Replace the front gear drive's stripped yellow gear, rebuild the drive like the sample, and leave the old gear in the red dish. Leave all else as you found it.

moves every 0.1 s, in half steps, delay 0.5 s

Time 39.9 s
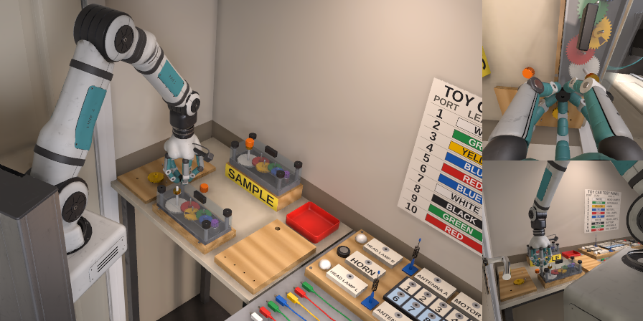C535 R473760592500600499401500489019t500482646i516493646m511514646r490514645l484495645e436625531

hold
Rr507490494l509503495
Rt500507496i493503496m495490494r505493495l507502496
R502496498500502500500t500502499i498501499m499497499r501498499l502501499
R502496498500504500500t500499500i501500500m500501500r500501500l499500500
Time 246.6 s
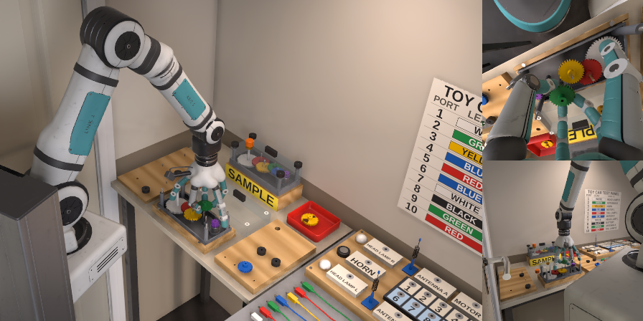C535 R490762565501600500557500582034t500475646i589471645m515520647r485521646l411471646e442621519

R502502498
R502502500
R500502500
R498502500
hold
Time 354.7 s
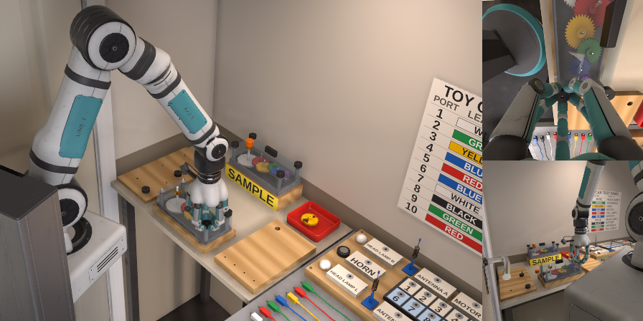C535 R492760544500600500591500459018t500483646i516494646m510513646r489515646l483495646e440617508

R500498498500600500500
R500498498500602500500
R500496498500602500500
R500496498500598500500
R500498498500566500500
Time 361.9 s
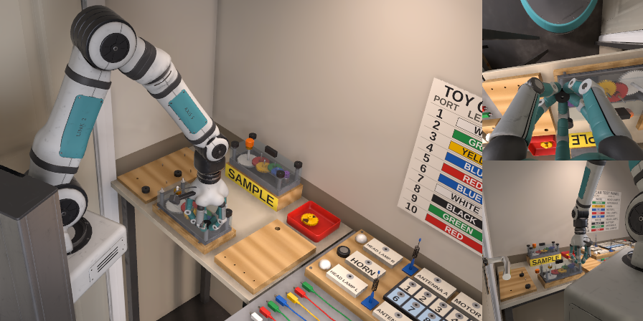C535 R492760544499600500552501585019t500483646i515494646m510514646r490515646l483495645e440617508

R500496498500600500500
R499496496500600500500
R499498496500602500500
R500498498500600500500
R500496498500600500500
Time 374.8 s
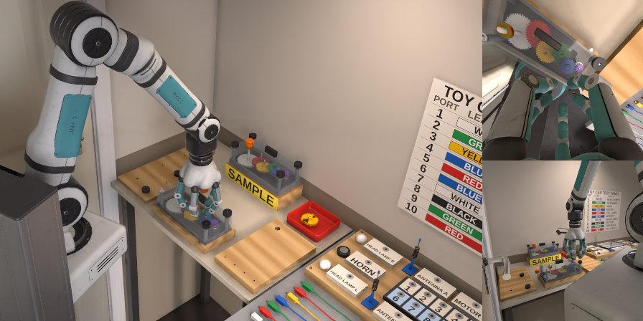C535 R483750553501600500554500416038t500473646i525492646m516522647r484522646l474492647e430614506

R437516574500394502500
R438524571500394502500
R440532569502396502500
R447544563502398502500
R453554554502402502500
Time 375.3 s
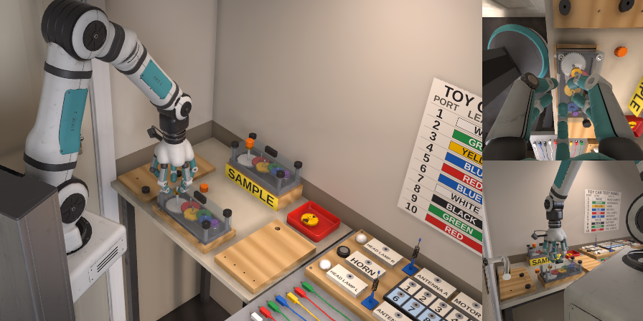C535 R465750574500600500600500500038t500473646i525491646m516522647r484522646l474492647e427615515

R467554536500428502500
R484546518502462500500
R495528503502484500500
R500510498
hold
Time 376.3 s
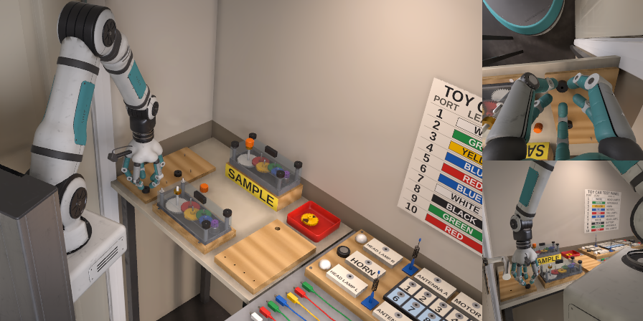C535 R445768597500600500529500596038t500473646i525491646m516522647r484522646l475492647e426626537

R501496496
hold
R502498498
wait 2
R502510498
R503526497
R503534497
R502530498
R500518498
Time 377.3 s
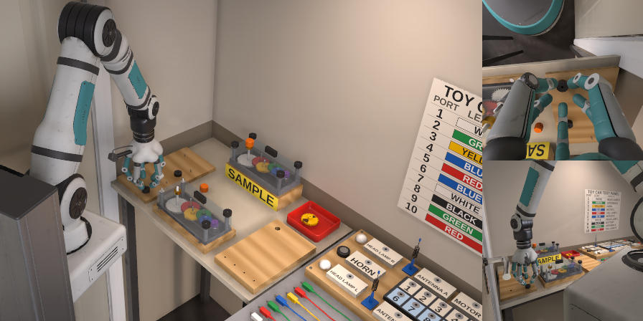C535 R445768597500600500529500596038t500473646i525491646m516522647r484522646l475492647e426625537

hold
hold
Rt500501500m499499500r500499500l502501500
Rt500504500i497501500m497496500r502497500l505502500
Rt500507500i493502500m495493500r504494500l505502500
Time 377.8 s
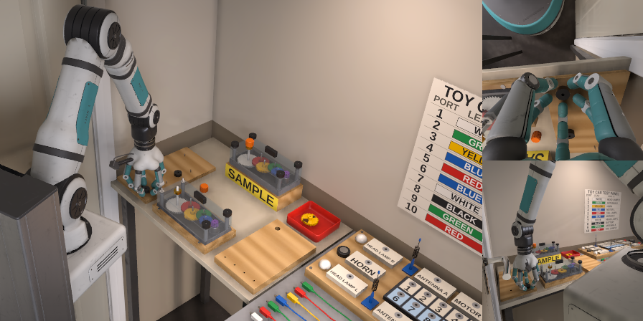C535 R445775597500600500529500596038t500473646i525491646m516522647r484522646l475492647e428629541

Rt500507500i490503500m497496500r506492500l506502500
Ri496502500m497495500r503496500l506502500
Rt500504500i495502500m497496500r503496500l505502500
Rt500502499i497501498m497496498r502497498l505501497
Rt500506497i491503495m494492494r505492495l510503494
Rt500509494i486505491m491488490r508488491l515505490
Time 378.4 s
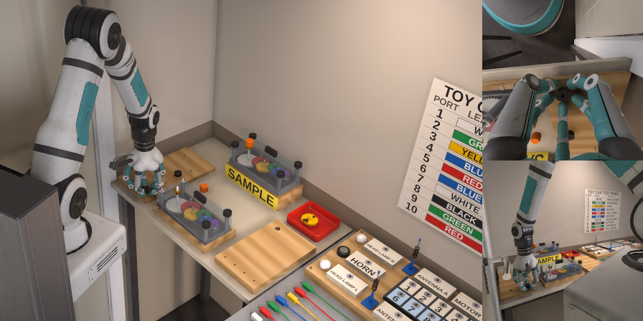C535 R445775597500600500529500596028t500478646i522493647m513518647r487519647l479493647e428629541

Rt500506497i490503495m494492495r505492495l510503494
Ri492502496m495493496r505494496
Rm495494496l509503495
Ri491502495
hold
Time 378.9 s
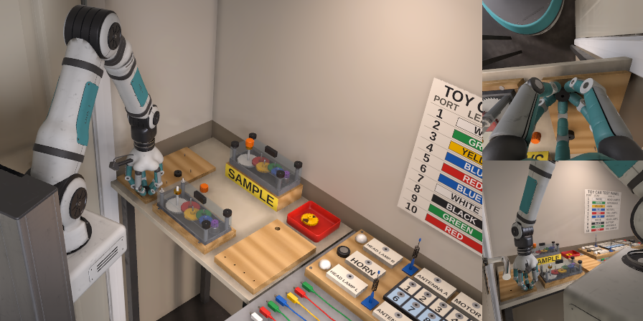C535 R445775597500600500529500596020t500482646i517494646m511514646r490515646l482494647e428629541

hold
R501484496500490500500
R503464495500478500500
R505456493500448502500
R506458490500418502500
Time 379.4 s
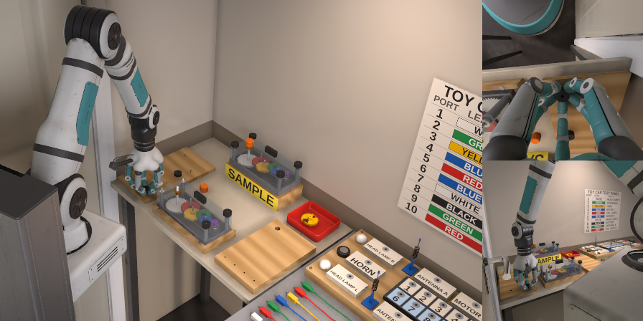C535 R445775597500600500529500596019t500482646i517494646m511514646r490514645l483495646e428629541

R510462488500404500500t500507496i490503495m493493495r505493496l510502495
R511466485500402500500t500508496i488503494m492492495r506492495l512503494
R512468481500402500500t500509495i487503493m491490493r507490494l514503493
R516470478500402500500
R517472476500402500500m492490493
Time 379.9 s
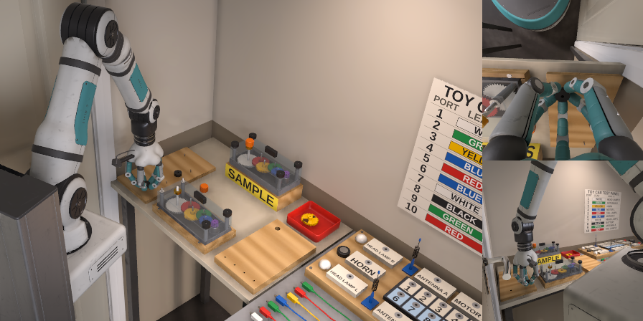C535 R446769597500600500508500600019t500482646i517494646m511514646r490514645l483495646e427626537

R519474475500404500500l513504492
R519476473500404500500
R518480471500404500500
R520482471500406500500
R522486470500408498500
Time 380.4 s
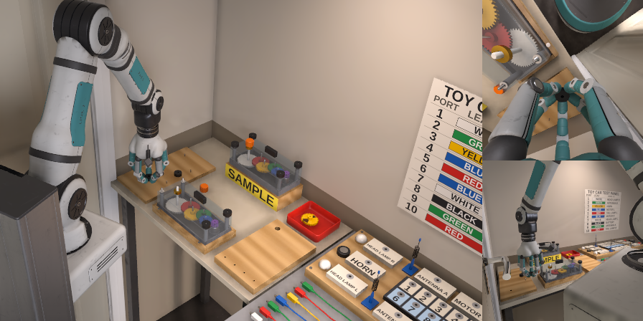C535 R449760593500600500425500566018t500483646i517495646m510514646r490514645l483494646e426621529

R522488470500408498500
R520496471500416500500
R519508473500434500500
R512512481500458500500
R506504490500482500500
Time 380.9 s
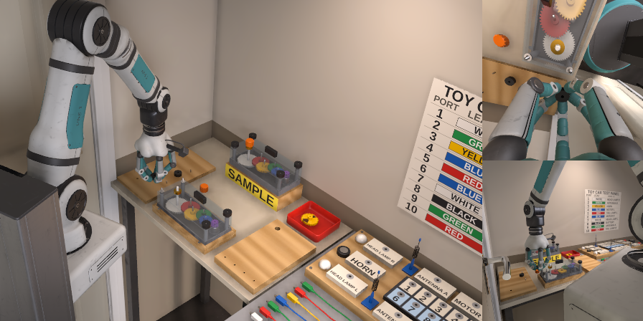C535 R454755586500600500402500481018t500483645i517495646m510514646r490514645l483494646e426618522

Rt500507496i489501494m493492495r507493495l511503495
R500498498t500506497i491501495m495494496r505495496l508502496
hold
Rr505494496l509502496
Rm494494496
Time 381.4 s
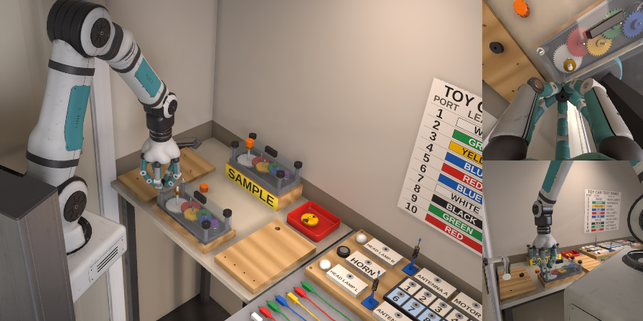C535 R459755579500600500437500423018t500483645i517495646m510514646r490514645l483494646e427617519

R500502498
R500506498
R502510498
R502512498
R500512498
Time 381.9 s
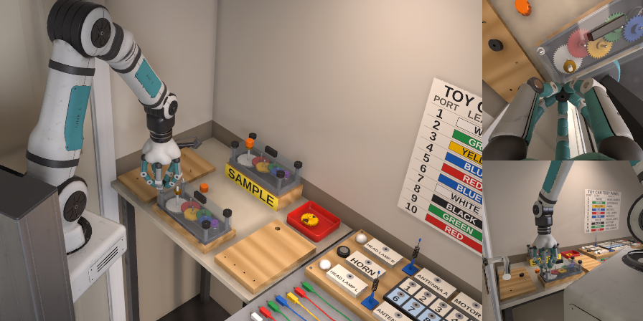C535 R459755579500600500437500422019t500483646i517494645m510514646r490514645l482494646e427617519

R500510498500508500500
R502506498500544500500
R502500498502584500500
R500498498502602500500
R500498498500604500500t500508495i488502494m492491494r507491494l512503494
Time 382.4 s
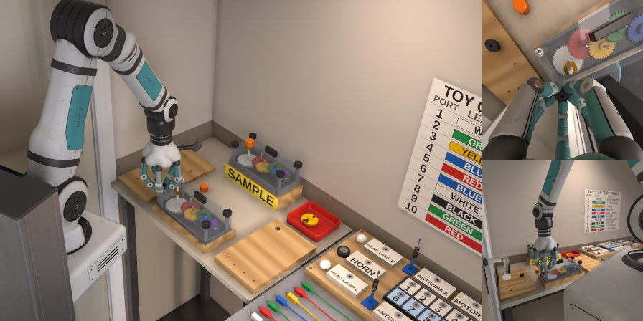C535 R459758579500600500437500423019t500483646i517494645m510514646r490514645l482494646e428618520

R502498498500604500500t500509495i487502493m491490493r507490494l513503493
R502498498500604500500
R502498498500604500500
R502498498500606500500i487503493
R502498498500606500500
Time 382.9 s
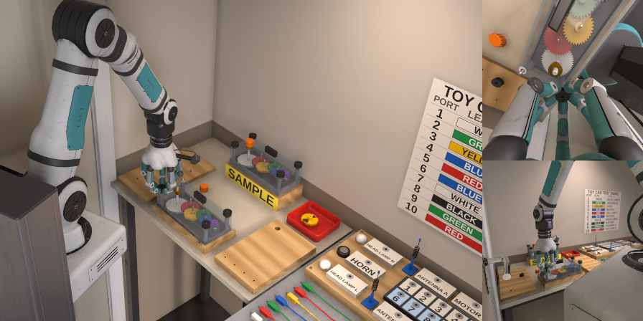C535 R459759579500600500401500485019t500483645i517494645m511514646r490515645l482495646e429618522

R502498498500604500500
R502498498500604500500
R502498498502606500500
R502498498502606500500
R502498498500604500500
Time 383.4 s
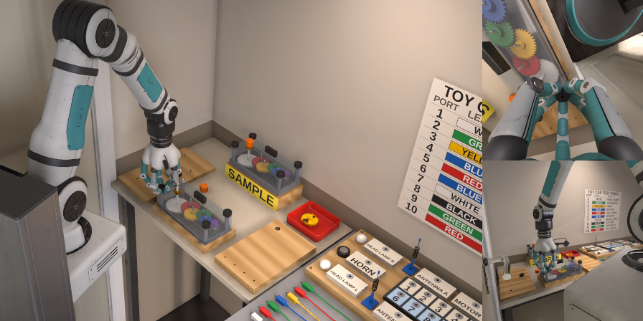C535 R459759579500600499434500575018t500483645i517494645m511514646r490514645l483495646e429618522

R502498498500604500500
R502498498500604500500
R502498498500604500500
R502498498500606500500
R499498496502606500500m490491493r506490494
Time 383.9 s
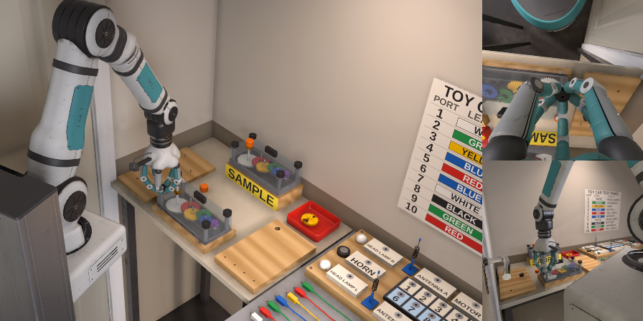C535 R459759579500600500518500598018t500483645i517494645m511514646r490514645l483495646e429618522

R501500496502604500500
R502500498500604500500
R500498498500606500500
R500498498500606500500
R501500496500604500500
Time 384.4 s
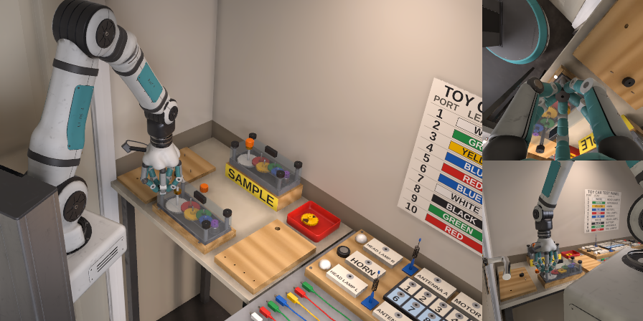C535 R459759579500600500596500528018t500483645i517494645m511514646r490514645l483495646e429618522

R501500496502604500500
R500498498502604500500
R500498498500604500500
R500500498500604500500
R500500498500604500500
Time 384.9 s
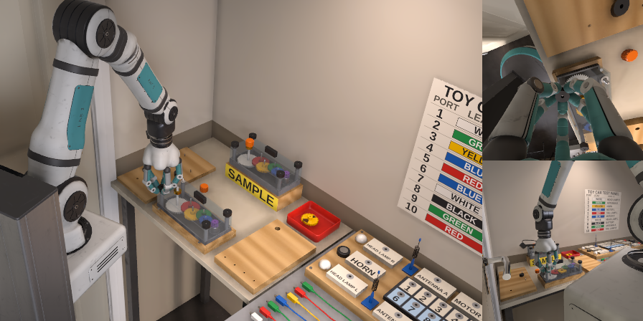C535 R459759579500600499575500434018t500483645i516494645m510514646r490514645l483494646e429618522

R500498498500578500500
R500500498500534500500
Rt500508496i489502495m492493495r506492495l511501495
Rt500507497i491501496m492494496r505493496l509501496
R500498498500500500500t500508496i490502495m492493495r505492495l510501495
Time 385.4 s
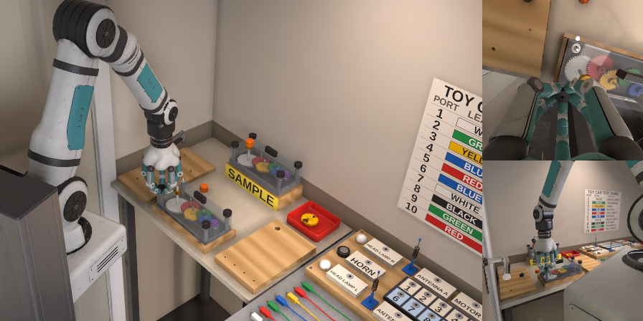C535 R459759579500600500486500401018t500483645i517494645m510514646r490514645l483494646e429618522

Rt500504498i495501498m496497498r503496498l505501498
R500500498500496500500t500500499i499500500m500500499r500499500l500501500
R500498498500494500500t500499500i501500500r500501500l499500500
R500498498500492500500m500500499r500501500
R500498498502466500500t500499500m500501500r499501499l499500499
R500496498502426500500t500499500i501499500m501501500l499500500
R499496496500404500500t500497499i502498499m502502500r498502499l497499500
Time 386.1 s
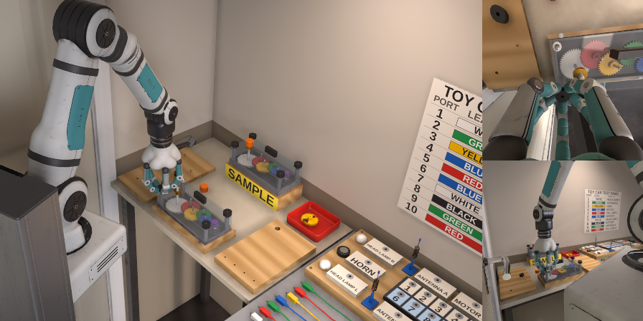C535 R459759579500600500471500404019t500482646i517494646m511514646r490514646l482494646e429618522

R499498496500398500500t500498500r499502500l498499500
R502500498500396500500t500499500i501499500m501501500
R502498498500396500500l499500500
R500498498500396500500t500499501i501500501m501501501r499501501
R500498498500396500500t500498501i501500501r499501501l498500501
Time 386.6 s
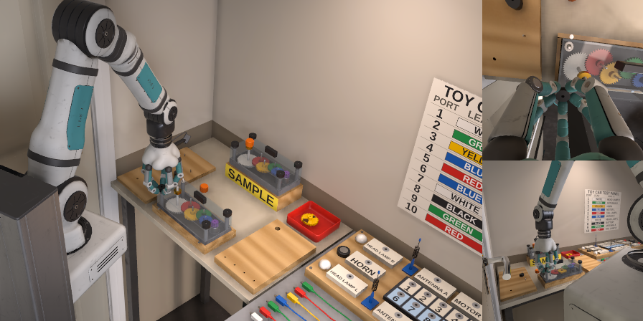C535 R459759579500600500501500400023t500480646i519494646m511516646r488516646l481494646e429618521

R502500498500396500500r499501501
R502498498500396500500i501500500m500501499l499499500
R500498498498396500500t500499500i501500500m500501500r499501500
R499498496498396500500
R502498498500396502500
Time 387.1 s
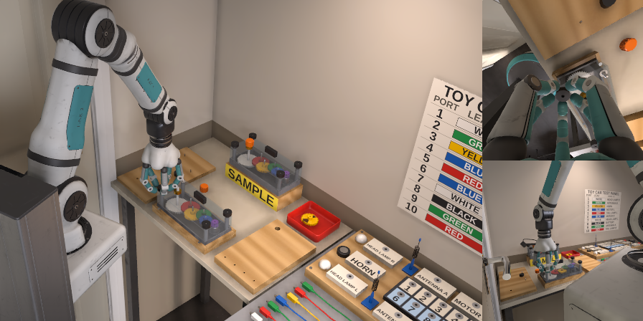C535 R459759579500600500589500454028t500478646i521493646m513518646r487518646l479493646e429618521

R502498498500396502500
R500500498500396500500
R500500498500396500500
R502498498500398500500
R502498498500398500500
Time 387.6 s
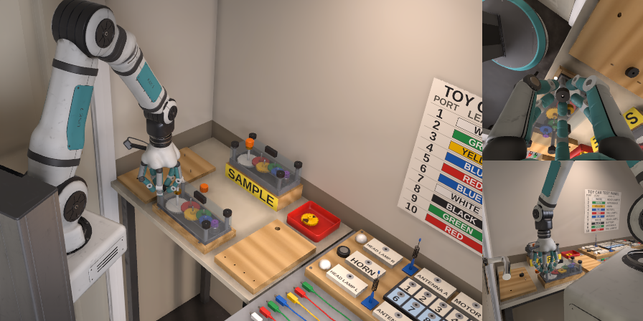C535 R459759579500600499587500550031t500476646i522493646m514519647r486519646l478492646e429618521

R500498498500396500500
R500498498500396500500
R500498498500396500500
R502498498500396502500
R502498498500396502500
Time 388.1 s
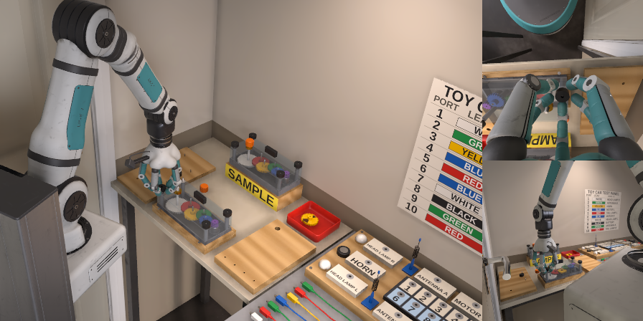C535 R459759579500600499506501600031t500476646i522493646m514519647r486519646l478492646e429618522

R502498498500396500500
R500498498502396500500
R500498498502396500500
R499498496500396500500
R499500496500396500500
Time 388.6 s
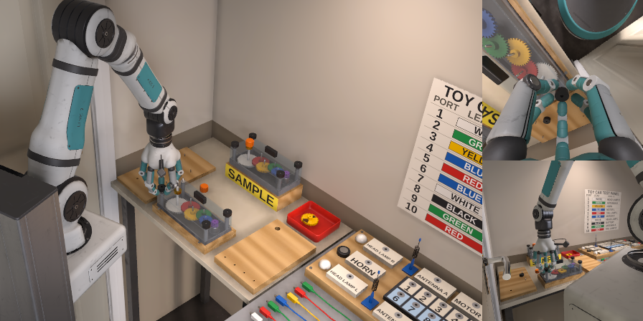C535 R459759579500600499419500559031t500476646i522493646m514519647r486519646l478492646e429618522

R502500498500398500500
R502500498500410500500
R500498498500448500500
hold
hold
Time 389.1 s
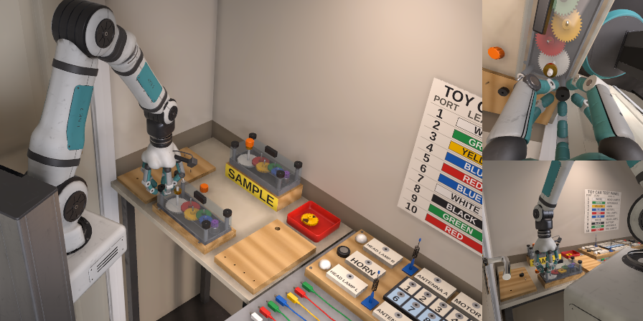C535 R459759579500600500404500474031t500476646i522493646m514519647r486519646l478492646e429618521

R502500498502502500500m499499499
R502500498502504500500t500504500i496501500m497496499r502498500l503501500
R501498496500508500500m497496500r503497500
R501498496500510500500t500504500i495502500l504502500
R502498498500512500500t500504500i495502500m498496500r503497500l504502500
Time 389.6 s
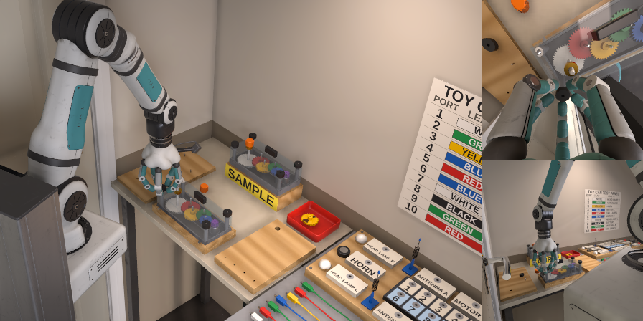C535 R459759579500600500437500422031t500476646i522493646m514519647r486519646l478492646e429618522

R502498498500522500500t500504500m498497500r502497500l504502500
R500498498500554500500t500501499i498501498m498498498r501499499l501500499
R500498498500584500500t500504497i493503495m495494495r504494496l506501496
R500500498500598500500t500507496i488505493m492490493r506490494l511503494
R502498498500602500500t500510495i486506492m491488492r508488492l514504492
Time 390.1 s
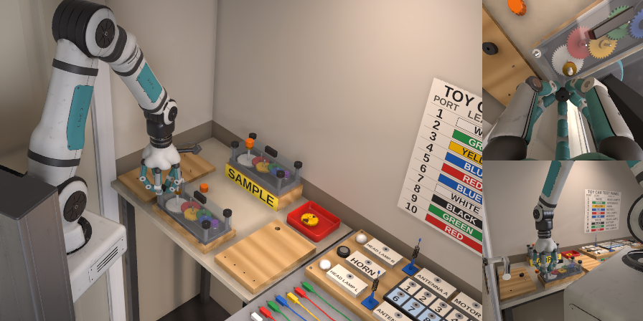C535 R459759579500600500432500426023t500480646i518494647m511516647r488516646l481494646e429618521

R502496498502600500500m491489493
R500496498502600500500l513503493
R500496498500602500500t500508496r507488493
R502498498500602500500
R502498498500600500500
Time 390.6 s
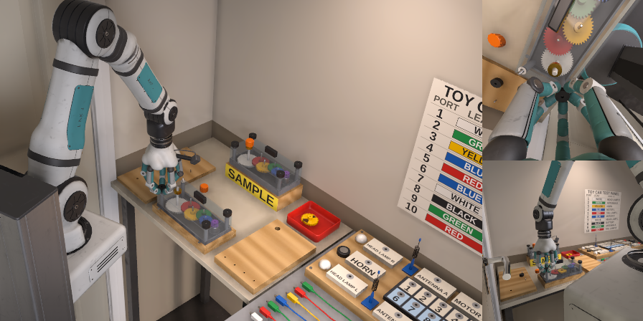C535 R459760579500600500403500475020t500482646i516494646m510514646r490515646l483495645e429618522

R502496498500600500500
R502496498500602500500
R502498498502602500500
R502498498502600500500
R502496498500600500500
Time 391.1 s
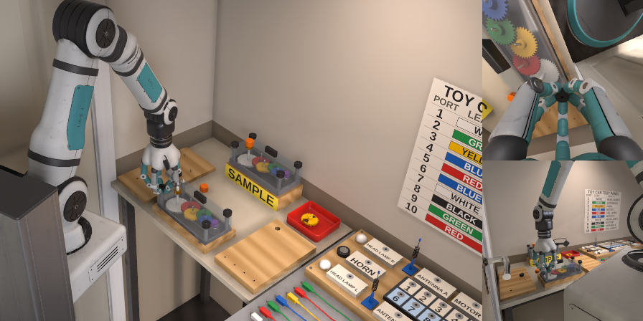C535 R459760579500600500425501566019t500483646i516494646m510514646r490515646l483495645e429618522

R502496498500604500500
R501498496500606500500
R501498496500604500500
R502496498500604500500i488507493
R502496498502604500500
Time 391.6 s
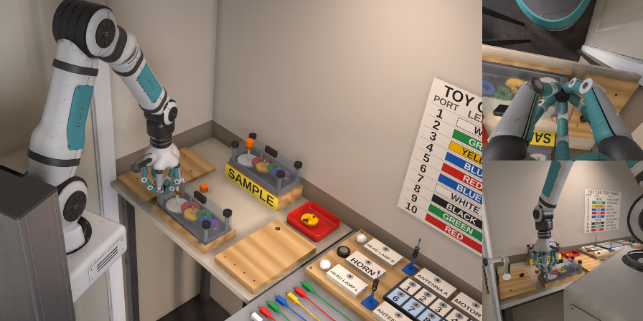C535 R459760579500600500520500598019t500483646i516494646m510514646r490515646l483495645e429618522

R502498498502602500500
R501498496500602500500
R501496496500602500500
R502496498500600500500
R500496498500600500500
